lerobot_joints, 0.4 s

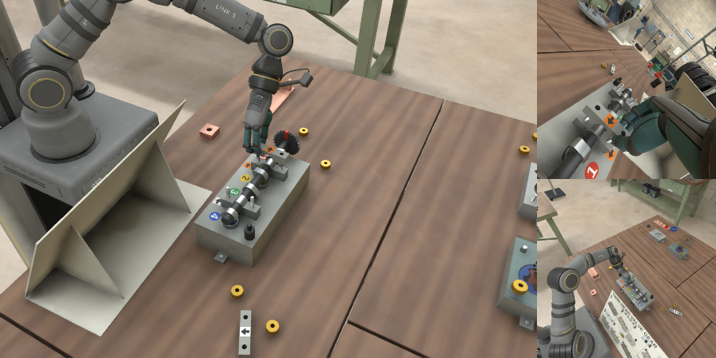R joints -56 41 -31 83 -15 78 124, 468 159 987, 3 -2 -100, 2 -100 2, 13, tips 14 26 104, 18 52 105, 4 52 105. Torso joints 593. Base. Camera 836 -501 1635, -33 63 -70, 88 47 0
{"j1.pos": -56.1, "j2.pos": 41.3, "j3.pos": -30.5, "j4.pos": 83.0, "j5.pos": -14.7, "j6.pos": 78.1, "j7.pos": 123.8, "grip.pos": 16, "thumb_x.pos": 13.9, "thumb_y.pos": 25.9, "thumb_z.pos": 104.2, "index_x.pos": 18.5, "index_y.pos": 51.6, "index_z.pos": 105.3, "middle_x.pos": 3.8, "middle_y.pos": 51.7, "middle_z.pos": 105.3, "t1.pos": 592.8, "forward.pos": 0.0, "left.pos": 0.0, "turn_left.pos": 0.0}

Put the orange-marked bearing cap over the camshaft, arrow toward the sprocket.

{"j1.pos": -55.7, "j2.pos": 43.5, "j3.pos": -30.0, "j4.pos": 83.8, "j5.pos": -14.1, "j6.pos": 75.4, "j7.pos": 125.0, "grip.pos": 0, "thumb_x.pos": 16.0, "thumb_y.pos": 44.6, "thumb_z.pos": 97.3, "index_x.pos": 17.4, "index_y.pos": 39.6, "index_z.pos": 100.8, "middle_x.pos": 3.6, "middle_y.pos": 45.3, "middle_z.pos": 102.6, "t1.pos": 592.8, "forward.pos": 0.1, "left.pos": -0.2, "turn_left.pos": 0.0}
